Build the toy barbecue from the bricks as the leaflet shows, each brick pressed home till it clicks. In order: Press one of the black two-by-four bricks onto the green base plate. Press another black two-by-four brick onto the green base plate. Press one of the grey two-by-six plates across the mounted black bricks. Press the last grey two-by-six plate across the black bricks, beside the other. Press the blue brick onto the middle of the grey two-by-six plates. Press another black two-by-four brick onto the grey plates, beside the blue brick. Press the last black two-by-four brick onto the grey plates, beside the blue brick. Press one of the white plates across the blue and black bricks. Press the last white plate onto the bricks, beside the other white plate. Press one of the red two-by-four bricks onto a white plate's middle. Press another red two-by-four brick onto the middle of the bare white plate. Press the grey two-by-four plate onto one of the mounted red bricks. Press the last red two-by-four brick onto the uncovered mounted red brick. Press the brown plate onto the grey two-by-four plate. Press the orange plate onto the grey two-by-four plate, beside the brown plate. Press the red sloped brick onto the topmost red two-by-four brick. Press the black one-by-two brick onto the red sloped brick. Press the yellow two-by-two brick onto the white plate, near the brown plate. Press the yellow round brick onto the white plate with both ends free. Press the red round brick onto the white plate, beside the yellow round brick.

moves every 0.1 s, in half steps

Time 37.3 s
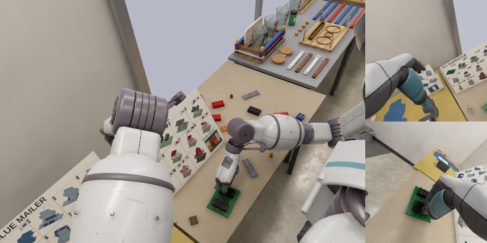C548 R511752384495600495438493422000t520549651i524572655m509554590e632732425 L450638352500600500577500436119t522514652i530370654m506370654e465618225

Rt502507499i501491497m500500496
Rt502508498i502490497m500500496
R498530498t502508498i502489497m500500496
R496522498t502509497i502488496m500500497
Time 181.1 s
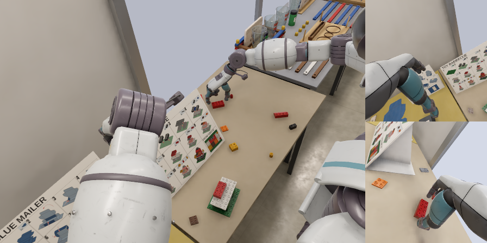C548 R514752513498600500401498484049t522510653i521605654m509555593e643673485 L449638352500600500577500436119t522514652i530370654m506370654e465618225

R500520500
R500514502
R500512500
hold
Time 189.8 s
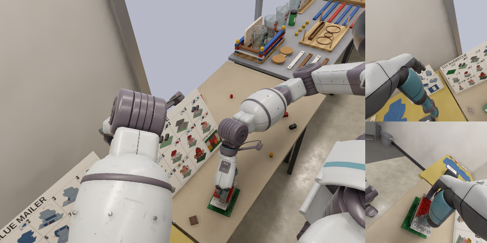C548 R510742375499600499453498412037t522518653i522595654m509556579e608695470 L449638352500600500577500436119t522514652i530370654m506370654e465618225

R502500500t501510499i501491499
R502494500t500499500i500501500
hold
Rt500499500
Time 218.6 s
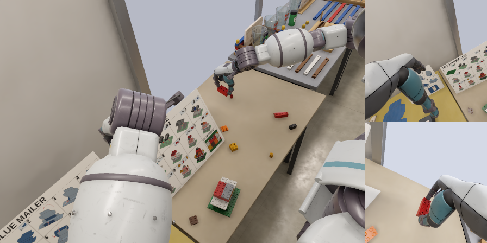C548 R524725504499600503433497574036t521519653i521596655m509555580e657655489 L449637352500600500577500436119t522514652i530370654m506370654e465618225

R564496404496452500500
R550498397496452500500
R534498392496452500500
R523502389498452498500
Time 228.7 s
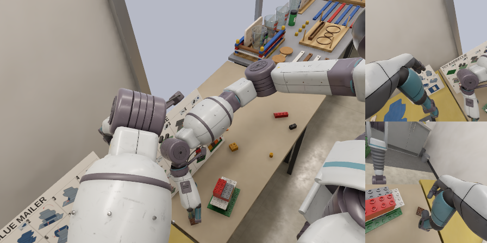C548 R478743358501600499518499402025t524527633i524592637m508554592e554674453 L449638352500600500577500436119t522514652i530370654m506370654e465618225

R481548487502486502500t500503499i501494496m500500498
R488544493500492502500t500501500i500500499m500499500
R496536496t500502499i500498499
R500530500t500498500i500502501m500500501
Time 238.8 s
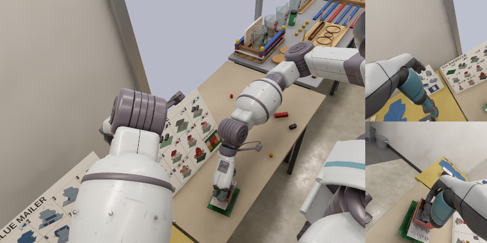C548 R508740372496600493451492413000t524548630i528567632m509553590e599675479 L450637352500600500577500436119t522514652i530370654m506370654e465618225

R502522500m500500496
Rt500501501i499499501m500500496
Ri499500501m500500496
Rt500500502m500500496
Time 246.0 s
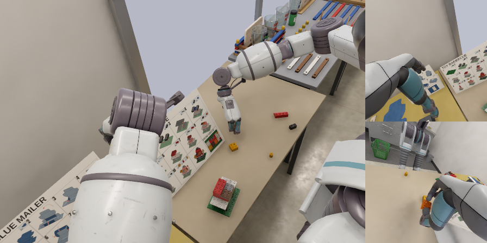C548 R527743453500600497509497400013t524534634i526580636m509555581e625658491 L450637352500600500577500436119t522514652i530370654m506370654e465618225

R507422390490524497500e532482506
R499442390490526497500
R493466389490526499500
R488484391492526500500
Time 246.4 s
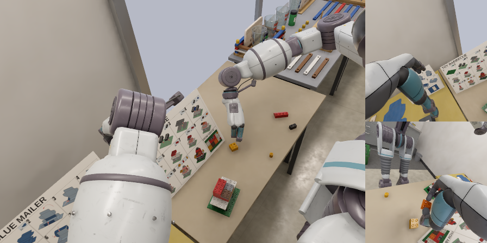C548 R528731431500600492491492401013t524534634i526580636m509556580e630656492 L449638352500600500577500436119t522514652i530370654m506370654e465618225

R486494391492526502500e492516496
R482498393492526502500e484518495
R478500393492524502500e478522493
R472500392492524504500e471526490
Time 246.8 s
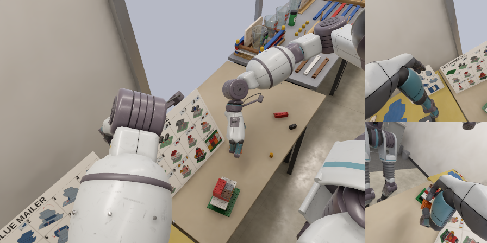C548 R524730409499599488475488404013t524534634i526580636m509556580e627659491 L449638352500600500577500436119t522514652i530370654m506370654e465618225

R468500394492526504500e465524488
R468502398492526504500e461528488
R466502404492524504500e455528485
R467506416494520504500
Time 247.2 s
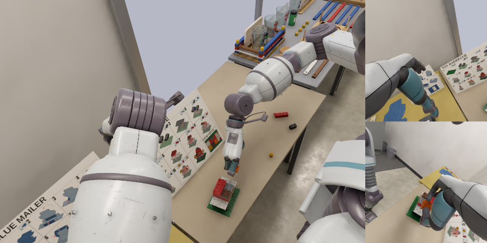C548 R518730389495598483459483411013t524534634i526580636m509556580e618664488 L449638352500600500577500436119t522514652i530370654m506370654e465618225

R466510436496516504500
R474520458496512504500
R485532477
R495536490
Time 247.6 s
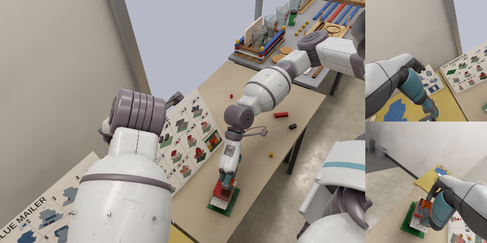C548 R513733379492598481452480415013t524534634i526580636m509556580e612670485 L449638352500600500577500436119t522514652i530370654m506370654e465618225

R496534498
R500528500500502500500
R500518500
R500508500
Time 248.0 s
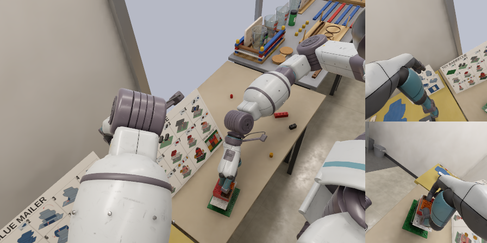C548 R513739379492598481451480415013t524534634i526580636m509556580e613673484 L449638352500600500577500436119t522514652i530370654m506370654e465618225

hold
hold
hold
R496502500498498494500
R494502500497498488500
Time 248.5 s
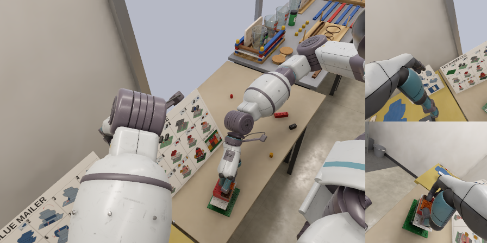C548 R513739379493598481451480415013t524534634i526580636m509556580e612673484 L449637352500600500577500436119t522514652i530370654m506370654e465618225

R494502500497500488500
R496502498498500494500
R500504500
R502506500
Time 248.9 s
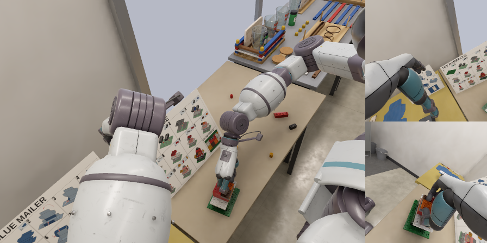C548 R512740378498598479451481415013t524534634i526580636m509556580e609673483 L449638352500600500577500436119t522514652i530370654m506370654e465618225

hold
R500504500
hold
hold
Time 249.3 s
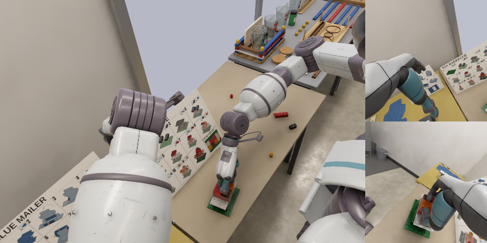C548 R512740379498598479450481415013t524534634i526580636m509556580e610673483 L449637352500600500577500436119t522514652i530370654m506370654e465618225

hold
R500500500t500502499i500498499
Rt500499500i500499500
R500498500i500501500
hold
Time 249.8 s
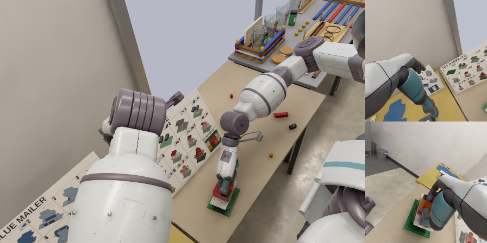C548 R512740379498598480450481415014t524533634i526580636m509556580e610673483 L449638352500600500577500436119t522514652i530370654m506370654e465618225

R500498500t500499500i500502500
R500498500t500496500i499506500m500499506
R500492500t500495500i499507500m500498509
R500486500t500503500i500497500m500499512e496488506
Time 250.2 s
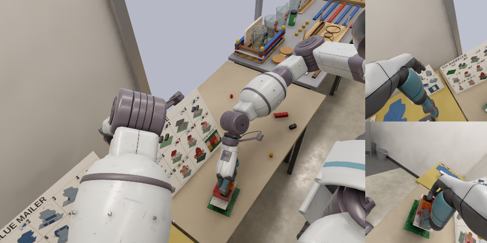C548 R512739379498598480450481415021t524529634i525586636m509554587e610673483 L449638352500600500577500436119t522514652i530370654m506370654e465618225

R500484500
R500486500
R498490500504500500500t500504500i501495500
R498494500508500500500t500504500i501494500
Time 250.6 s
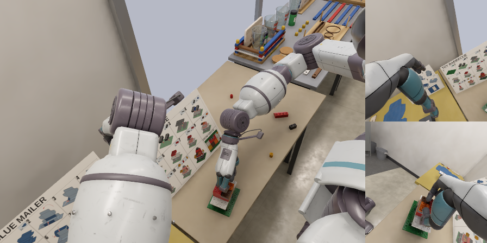C548 R512737379498598481450483415010t524535634i526578636m509554593e609671484 L449638352500600500577500436119t522514652i530370654m506370654e465618225

R498500500510500503500
R500502500510500503500t500503500i501494500
R500502502510500501500
R500500502510500501500t499502500
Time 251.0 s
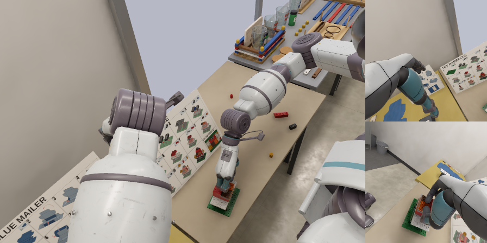C548 R512737379497599488451488414004t525539634i527572636m509554593e607670484 L449638352500600500577500436119t522514652i530370654m506370654e465618225

R500502502512500501500t500504499
R500502500510500503500t500504500
R500504500t500505500
R500508500502500500500t500500499i500499499
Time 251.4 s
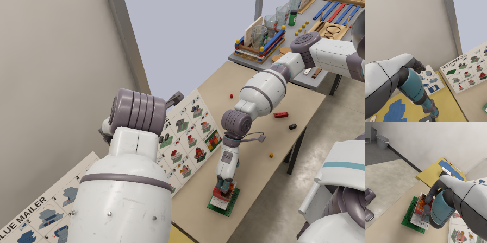C548 R512738380496600493451492413000t524544634i527571636m509554593e605669484 L449638352500600500577500436119t522514652i530370654m506370654e465618225

R500512500t500503498i500496498m500500499
R500516500t500502500i499500500m500500501
R500518500t500502500i500498500m500500499
R500518500t500504499i500498499m500500496
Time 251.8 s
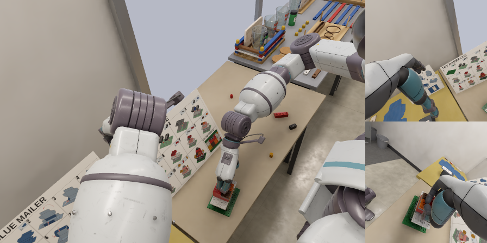C548 R512740379496600493450492413000t524546632i528568634m509554592e605670484 L449637352500600500577500436119t522514652i530370654m506370654e465618225

R502522500t500502499
R502524500i500499500m500500496
Rm500500496
Rm500500496
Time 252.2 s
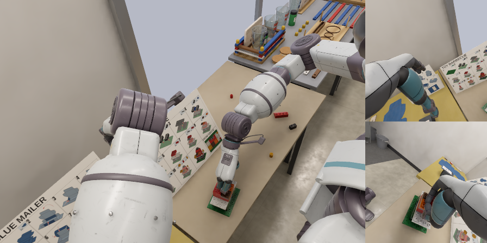C548 R512740379496600493450492414000t524548630i528567632m509555586e605671483 L450638352500600500577500436119t522514652i530370654m506370654e465618225

Rt501502501i500499501m500500496
Rm500500496
Rm500500496
R502516500m500500496
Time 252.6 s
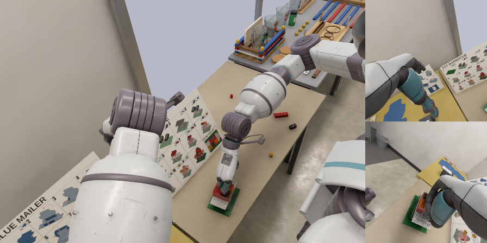C548 R512741379496600493450492414000t524548630i528567632m509555581e605671484 L450638352500600500577500436119t522514652i530370654m506370654e465618225

R502510500
R502502500502500500500t501500502i500500502m500500499
R502494500t500497502i499503502m500500505e496490502
R500484500t500493503i499507503m500500507
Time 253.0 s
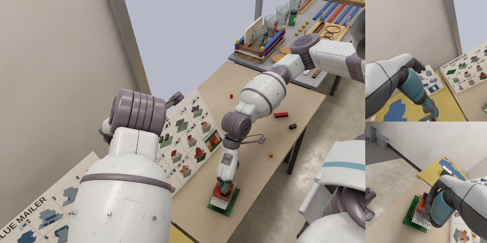C548 R512740379496600494450493414000t525547631i528568634m509554582e605670484 L449638352500600500577500436119t522514652i530370654m506370654e465618225

R500472500t500493502i499508502m500500507
R500464500t500495501i499506501m500501508
R500462500m500500507
R500470500
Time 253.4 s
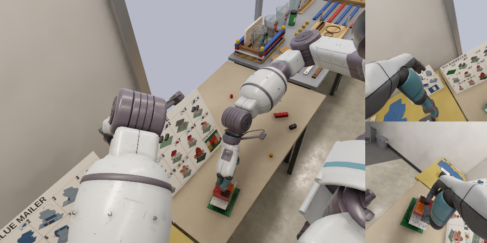C548 R512733379496600494450493414003t524542633i527575635m509555592e605667485 L449637352500600500577500436119t522514652i530370654m506370654e465618225

hold
R500498500
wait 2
R500500500t500499502i500502503
Rt500491510i497512513
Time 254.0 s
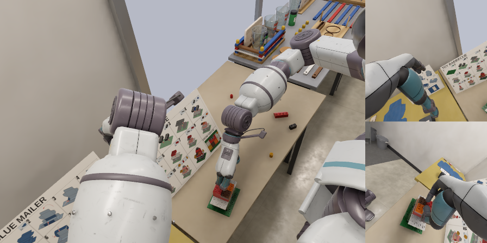C548 R512732379496600494450493414005t524541634i526577637m509554593e604666485 L449637352500600500577500436119t522514652i530370654m506370654e465618225

Rt500472519i495532519
Rt499455518i496545514
Rt498457509i498538504
hold
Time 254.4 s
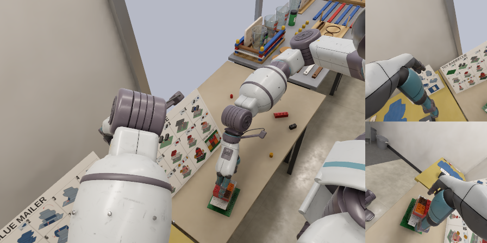C548 R512732379496600494450493414075t523494654i521625654m509554593e604666485 L449637352500600500577500436119t522514652i530370654m506370654e465618225

Rt498488498i500508498
Rt499495499
hold
hold
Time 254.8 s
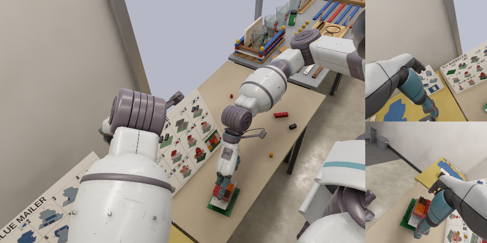C548 R512732379496600494450493414085t522487652i521629653m509554593e604666485 L449637352500600500577500436119t522514652i530370654m506370654e465618225

R504500504500496500500t499503501i500497501
R509500515500492500500t500507501i500494502
R526500538500480498500t500510501i500491502
R544502561500466496500t500511500i500489501
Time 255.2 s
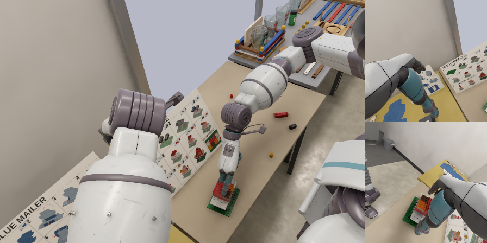C548 R515732384497600494459494409072t522495653i521621655m509554593e607664487 L449638352500600500577500436119t522514652i530370654m506370654e465618225

R563502584498452496500t500511500i500489500
R574502599498442494500t500511500i500490499
R580500609500436494500t500506500i500491500e549466517
R580498611500434494500t500506500i500496500e539466514
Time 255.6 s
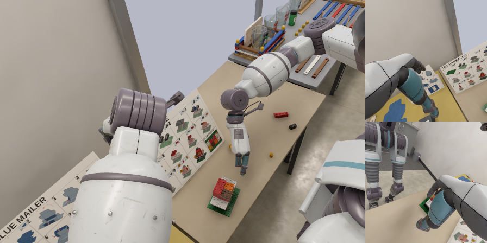C548 R530732404501600494497494400055t522506653i521608655m509554593e618658490 L450637352500600500577500436119t522514652i530370654m506370654e465618225

R580498611502434494500t500501500e533468512
R582502611502434492500t500507500i501494500m500500499e527472512
R582500611504434492500t500501500i500499500m499500500e525470510
R584502611504434494500t500505500i500496500e525470510
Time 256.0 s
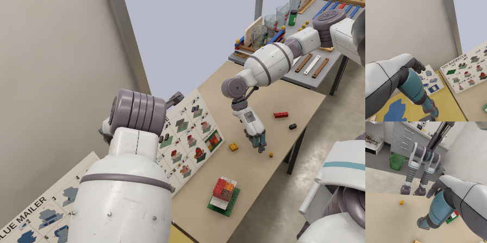C548 R546732426506600497541495409049t522511653i522605655m508554593e625652493 L449638352500600500577500436119t522514652i530370654m506370654e465618225

R584500611506434494500t500499500i500502500e530470508
R584502611506434494500i500501500e532472508
R582502611506436494500e536470506
R584506609506436496500e542472504
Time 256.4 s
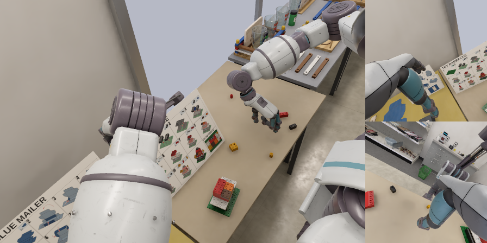C548 R561732446507600502572497431049t522510653i522606655m508554593e633646494 L449638352500600500577500436119t522514652i530370654m506370654e465618225

R586520609508434496500e548478501
R586534611508434496500e554484499
R586552609508434498500e556492495
R582564605506436498500e560494494
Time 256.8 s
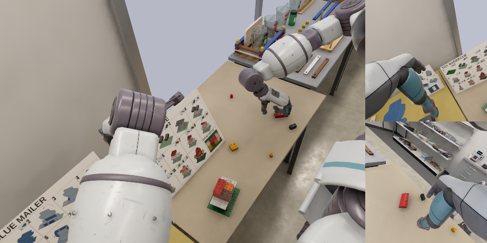C548 R580740470504600509597498474050t522510653i522606655m508554593e645643494 L449638352500600500577500436119t522514652i530370654m506370654e465618225

R573562592506444498500e555496491
R560552576506454500500e547496491
R541536549506470500500
R522520527504484500500
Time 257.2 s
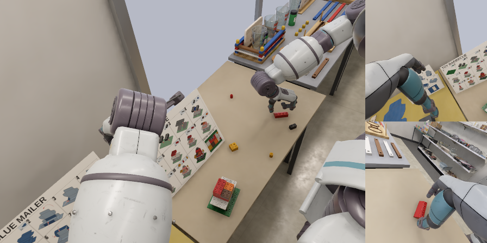C548 R590750484501599512600499501050t522510653i522606655m508554593e655642492 L450638352500600500577500436119t522514652i530370654m506370654e465618225

hold
R502504504502498500500
hold
R500500500
hold
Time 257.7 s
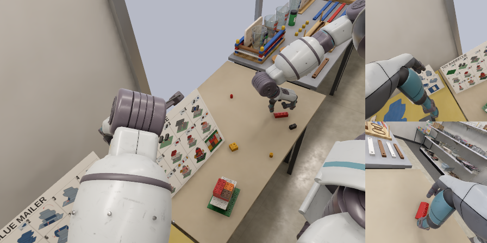C548 R590750485501599513600499503050t522510653i522606655m508554593e655642492 L449638352500600500577500436119t522514652i530370654m506370654e465618225

R500504500
R500512500
R500518500
R500522498
